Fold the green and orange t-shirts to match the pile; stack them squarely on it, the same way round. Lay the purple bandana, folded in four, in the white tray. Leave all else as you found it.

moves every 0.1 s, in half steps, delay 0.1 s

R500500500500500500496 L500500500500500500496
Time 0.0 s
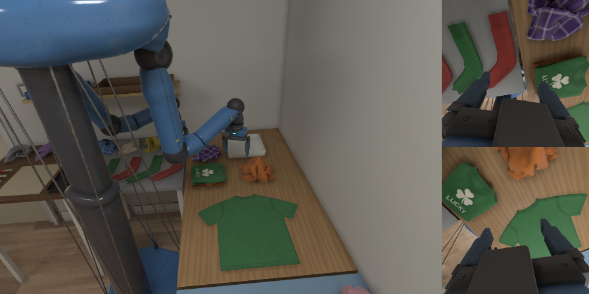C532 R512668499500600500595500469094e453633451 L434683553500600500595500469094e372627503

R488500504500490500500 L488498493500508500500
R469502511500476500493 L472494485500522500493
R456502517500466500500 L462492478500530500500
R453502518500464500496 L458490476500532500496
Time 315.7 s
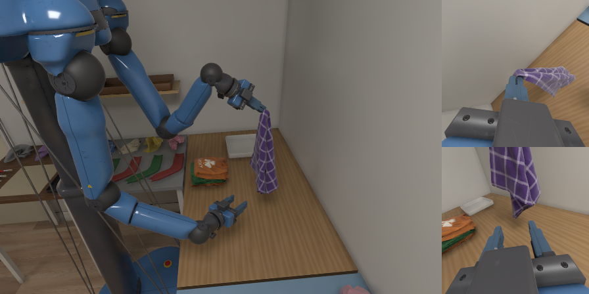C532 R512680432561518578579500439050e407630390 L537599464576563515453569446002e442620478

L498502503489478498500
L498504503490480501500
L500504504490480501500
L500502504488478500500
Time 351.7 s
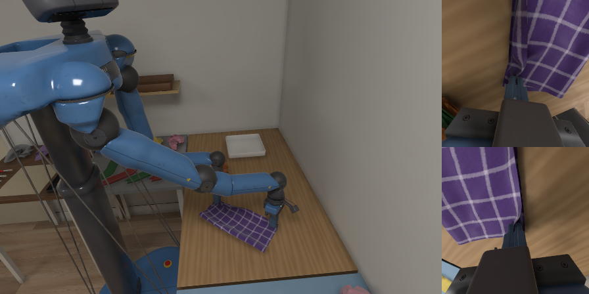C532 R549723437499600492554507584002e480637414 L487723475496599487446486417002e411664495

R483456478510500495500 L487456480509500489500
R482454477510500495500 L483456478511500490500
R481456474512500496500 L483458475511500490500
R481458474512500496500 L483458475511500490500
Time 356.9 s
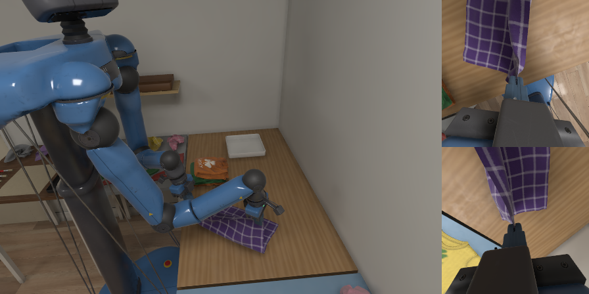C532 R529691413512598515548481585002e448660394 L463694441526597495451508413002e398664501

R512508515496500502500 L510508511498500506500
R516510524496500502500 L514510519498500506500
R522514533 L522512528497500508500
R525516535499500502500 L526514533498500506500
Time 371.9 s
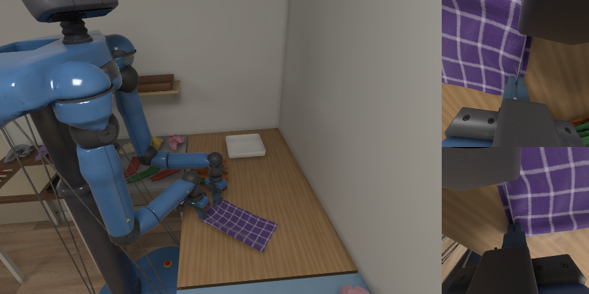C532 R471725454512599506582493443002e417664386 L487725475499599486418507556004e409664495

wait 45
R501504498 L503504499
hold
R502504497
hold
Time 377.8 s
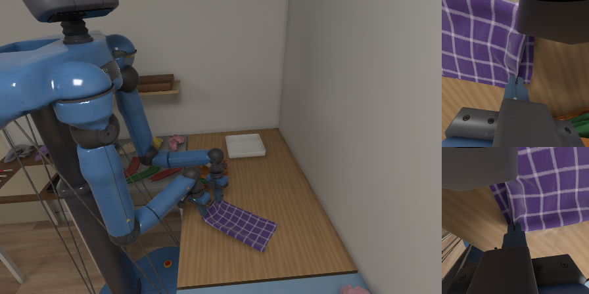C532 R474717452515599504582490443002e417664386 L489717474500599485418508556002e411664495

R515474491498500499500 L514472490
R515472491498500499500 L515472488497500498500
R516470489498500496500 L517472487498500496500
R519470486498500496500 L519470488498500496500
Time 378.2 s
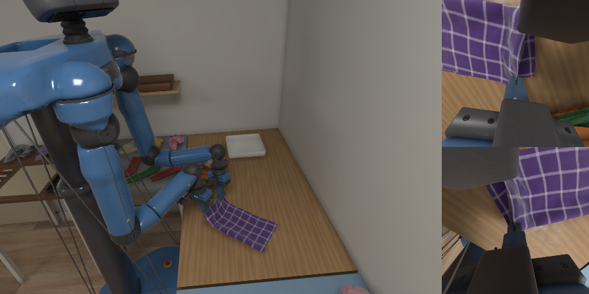C532 R477712450515599503582489443002e417664387 L492712472501599484418510556002e413664494

R522470483497500498500 L521470485
R525472483497500498500 L525472483498500499500
R525474483498500496500 L526474481497500498500
R528478482 L526478481498500496500
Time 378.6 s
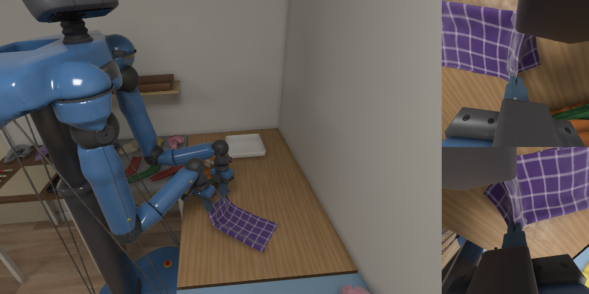C532 R481705446518598501581486444002e418664388 L497705469503598483418512556002e418663493

R526482481497500498500 L528482482
R526486481 L528486482498498499500
R528490482 L528488482
R530492479 L529492480
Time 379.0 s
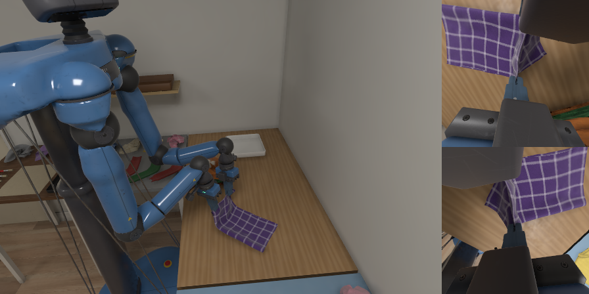C532 R487701442519598500581484444002e420664390 L503701465505598481418515555002e424662492

R530494479 L530492479
R530494479 L531494477
R530494479 L530496479
R530496479 L532496480
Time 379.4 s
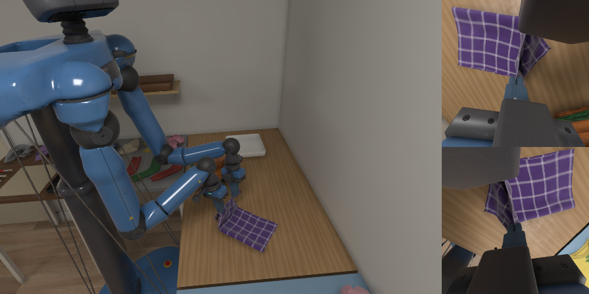C532 R494700438519598500581484444002e422664391 L510700460505598481418515555002e431660489

R530498479 L530496479
R529502480502500501500 L529500480
R528506482 L528506482502500501500
R526510481503500502500 L526512481503500502500
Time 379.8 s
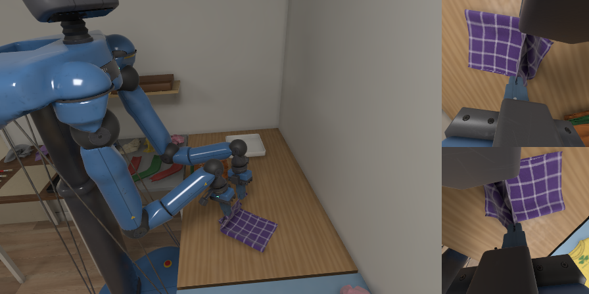C532 R501699433519598500581485444002e425664393 L516699455505598481418515555002e438657487

R526516481502500504500 L525516483505502503500
R526522481502500504500 L525520483502502504500
R525526483 L525524483502500504500
R525528483503500502500 L525528483
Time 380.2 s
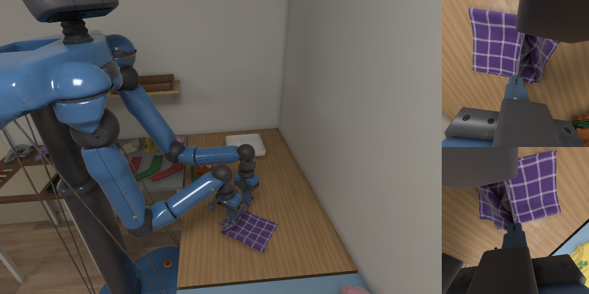C532 R507703429516599503582488443002e428664393 L522703451501599484418511556002e445653484

R522528483502500504500 L522528483503500502500
R513518491 L513518491
hold
hold
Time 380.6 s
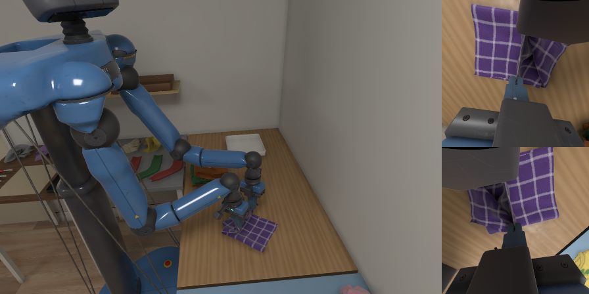C532 R512709426514599504582491443002e430664394 L527709448499599486418508556002e451649481

hold
hold
R513496491502500501500 L513498491498500499500
R525494483 L525496483498500496500
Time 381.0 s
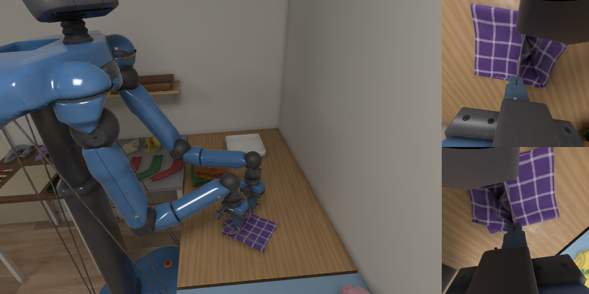C532 R512708426514599504582491443002e431664394 L527709448500599485418508556002e452649481

R526496481 L531494481496500495500
R525498483 L528496482496498495500
R524498484502500501500 L524496484496498495500
R524498484 L523498486496500495500
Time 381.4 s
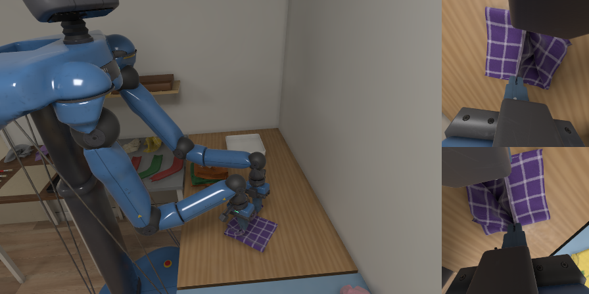C532 R518708422513599505582492443002e436663394 L534708444503598483418512555002e456645479

R522502483501500503500 L523504486495500492500
R522510483502500504500 L520510487495500492500
R521518485504500505500 L520518487497500493500
R521522485504500505500 L522522488497500493500
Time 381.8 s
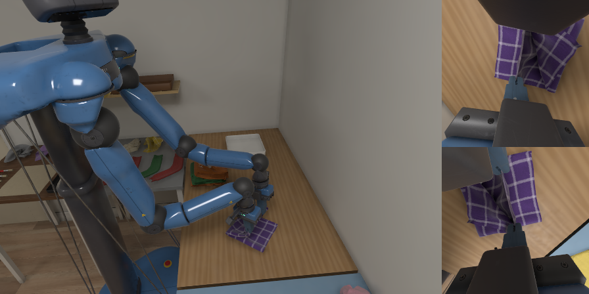C532 R523709419511599507582495443002e441662395 L538709441508598480418518555002e459643478

R520524487502498504500 L520524491495498492500
R516524489504498505500 L517524492496498491500
R514522490504500505500 L514522492498500492500
R513520491506500506500 L513520494497500493500
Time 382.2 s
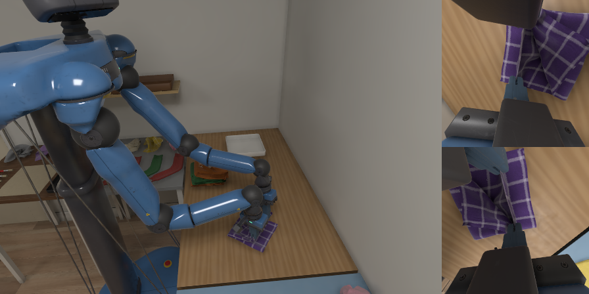C532 R527714416507599510583499444002e444661394 L542714439512597477419523554002e460642477

R510520492506500506500 L510520495495498492500
R510520492505500508500 L509520496495498492500
R509520494505500508500 L508522498497500493500
R508518495505500508500 L508520498498500492500
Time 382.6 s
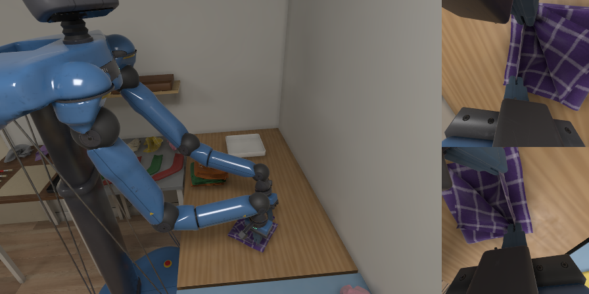C532 R530719414502599514582507444002e451659394 L545720438518595474420529553002e462640477

R502510497 L506510499
L502502501
hold
hold
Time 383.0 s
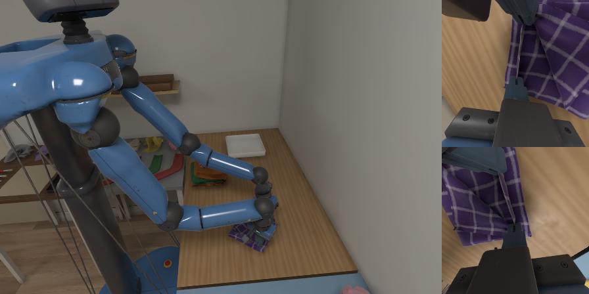C532 R531721414499599516582510444002e452658394 L546722437521594474421532552002e462640477

R498500499500500500500
hold
R498500496
R494500494 L497500501
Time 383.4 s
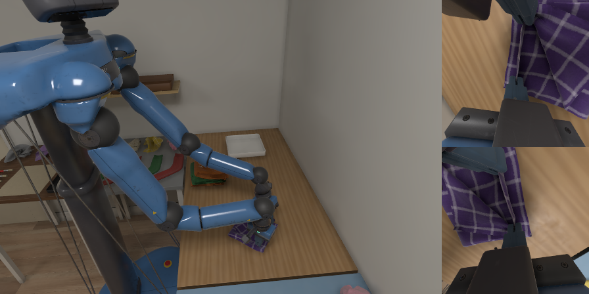C532 R531722414499599516582510444002e452658394 L546722437521594474421532552002e462640477

R494500491
R494500491 L498500499
R496500491498500499510 L500500500500500500510
R498500492497500498507 L503500502499500497507
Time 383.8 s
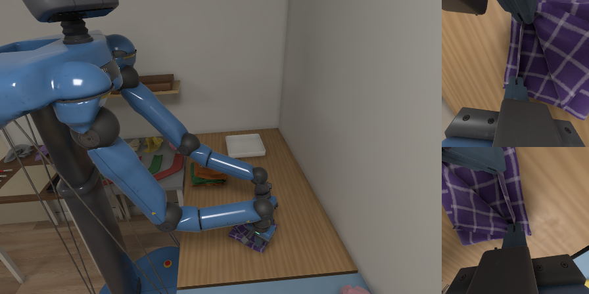C532 R530722413500599516582510444002e451659393 L545722436520594473421532552002e461640476

R498500492497500498514 L506500502498500496514
R500500493497500498500 L507500500498498496500
R506498494497500498518 L505498496498498496512
R508498495497500498500 L505498496498500496500
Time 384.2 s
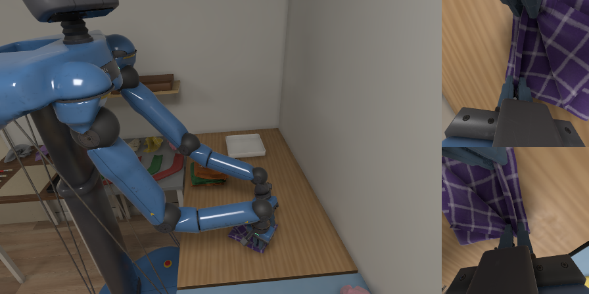C532 R530722411502599514582507444008e450659393 L546722436523593472422535551022e461641477

R509500494496500495517 L509500494496500495500
R511500493494500494500 L513500491494500494500
R515498491494500494500 L516498489495500492503
R518496490495500492500 L517498487495500492500
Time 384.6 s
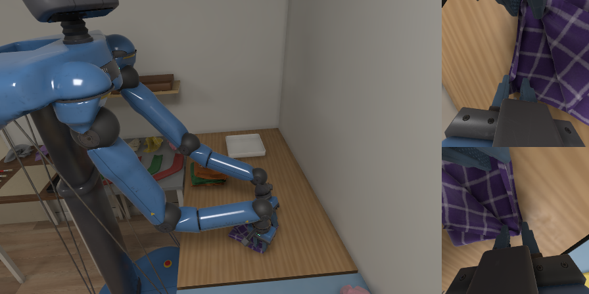C532 R532722410504599511583503444025e450659393 L548722435526592469423539550024e462640477

R515498488495500492503 L516498486494500494500
R513498487494502491500 L514498490494500494500
R509490486494502494500 L509492494495498497500
R501478487498500496500 L500482500501496503500
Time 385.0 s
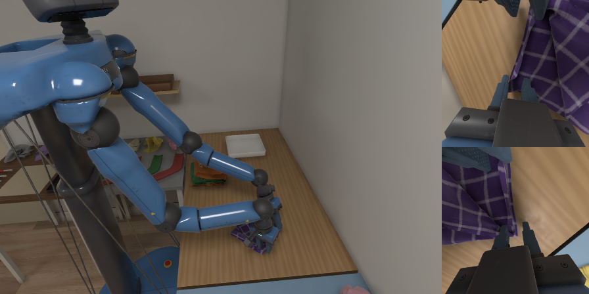C532 R536721407510599507582496443028e450659393 L552722432531589466425545549027e464638476

R495466485 L493468503503494507503
R492454483501500498500 L488456504504494509500
R490450482501500498500 L486452508504494509500
R489452484499500497500 L486452508504492509500
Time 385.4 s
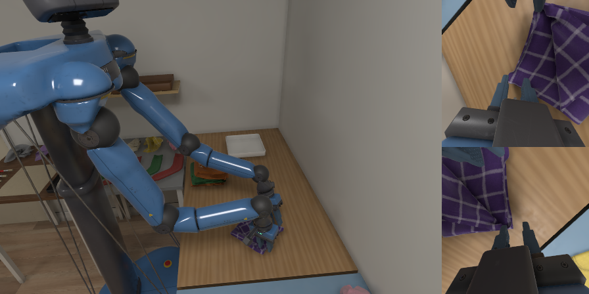C532 R536714404513599507582493443028e449660392 L551715433528590468421541546027e461641476

R488458485499498497500 L483462508504490509500
R487466483500494496500 L481472507504486509500
R486470481502492497500 L476478508506484509500
R482472484502490497500 L472478506507482507500
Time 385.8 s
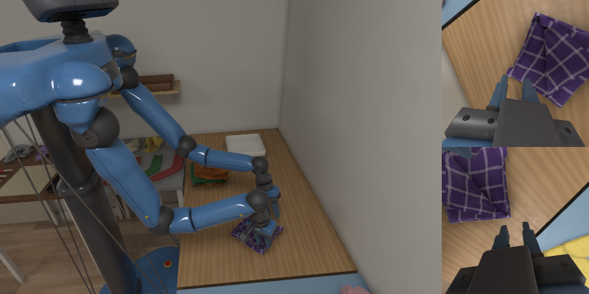C532 R532704399516598507583491446028e444661391 L546706435524593474414533539030e456645477

R480474483500490496500 L468480506505482508500
R478474482502490494500 L462480507505482508500
R476474482502490494500 L457482508506482509500
R474476481500490496500 L454484506506482509500
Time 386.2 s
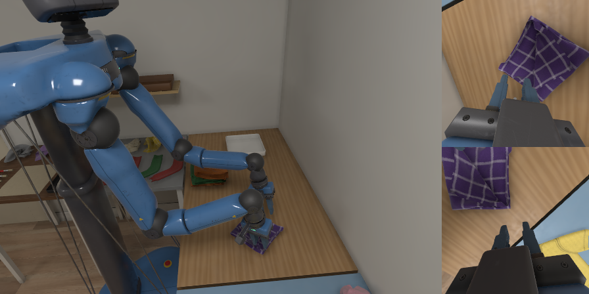C532 R528698396519598510587488452028e439662389 L539701436522596481408527528030e451649477

R471480482500490496500 L449486506505482508500
R470480481502492494500 L446486506505482508500
R468482480502492494500 L442488506506482509500
R465484480500490496500 L439490506506482509500
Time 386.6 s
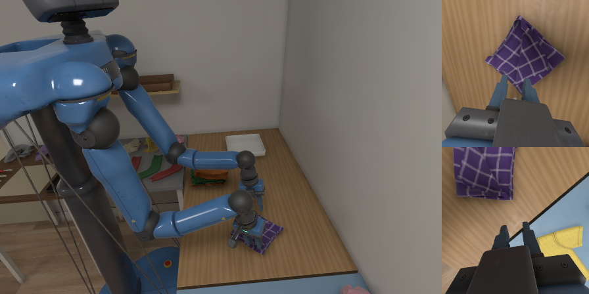C532 R522693391522597512589485458028e432663388 L527698438518598488403520515030e443653478

R463486479500490496500 L435494506505482508500
R461490480502492497500 L432496507505482508500
R469494485502494497500 L446498506506488506500
R485496493 L475498503
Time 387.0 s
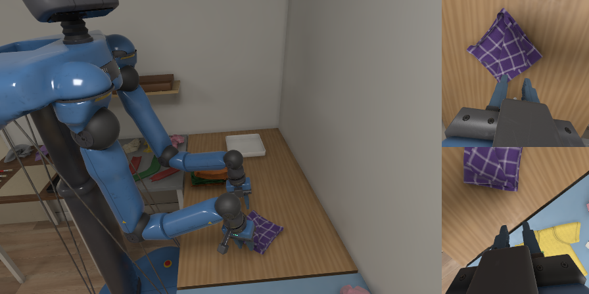C532 R514691387524596515592482464028e426664388 L514697439514599493401515504030e436656479

L496500500501498503500
hold
L503500499500500500500
hold
